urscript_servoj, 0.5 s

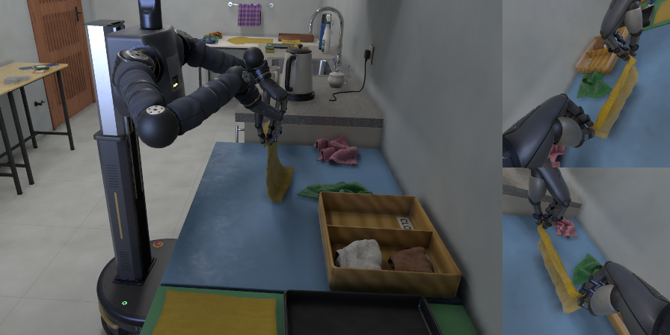R joints 70 61 -68 131 62 -71 41, 454 -164 205, 0 0 -100, 87 49 0, 1, tips 15 36 126, 20 54 126, 4 51 126, -12 47 122, -28 49 110. L joints 61 33 -60 126 48 -90 48, 455 41 204, 0 0 -100, -86 51 0, 0, tips 15 -38 125, 20 -54 126, 3 -50 125, -12 -47 122, -28 -49 109. Torso joints 685. Base. Camera 558 -1333 670, -11 89 -43, 99 14 2
servoj([1.2145, 1.0648, -1.1851, 2.2931, 1.0786, -1.2354, 0.7140]) # right
rq_move(251) # right
set_thumb([0.015, 0.036, 0.126]) # right
set_index([0.020, 0.054, 0.126]) # right
set_middle([0.004, 0.051, 0.126]) # right
set_ring([-0.012, 0.047, 0.122]) # right
set_little([-0.028, 0.049, 0.110]) # right
servoj([1.0726, 0.5694, -1.0539, 2.2049, 0.8403, -1.5769, 0.8309]) # left
rq_move(255) # left
set_thumb([0.015, -0.038, 0.125]) # left
set_index([0.020, -0.054, 0.126]) # left
set_middle([0.003, -0.050, 0.125]) # left
set_ring([-0.012, -0.047, 0.122]) # left
set_little([-0.028, -0.049, 0.109]) # left
set_torso([0.685])
set_base([0.000, 0.000, 0.0000])

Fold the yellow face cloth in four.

servoj([1.3039, 1.1814, -1.0869, 2.4084, 1.2681, -1.3097, 0.7110]) # right
rq_move(255) # right
set_thumb([0.018, 0.064, 0.115]) # right
set_index([0.020, 0.039, 0.121]) # right
set_middle([0.005, 0.043, 0.123]) # right
set_ring([-0.013, 0.047, 0.122]) # right
servoj([1.1728, 0.4716, -1.0106, 2.2900, 0.9321, -1.7571, 0.9599]) # left
set_thumb([0.018, -0.064, 0.115]) # left
set_index([0.020, -0.039, 0.120]) # left
set_middle([0.005, -0.044, 0.122]) # left
set_ring([-0.012, -0.046, 0.122]) # left
set_little([-0.027, -0.050, 0.109]) # left
set_base([0.000, 0.000, -0.0001])
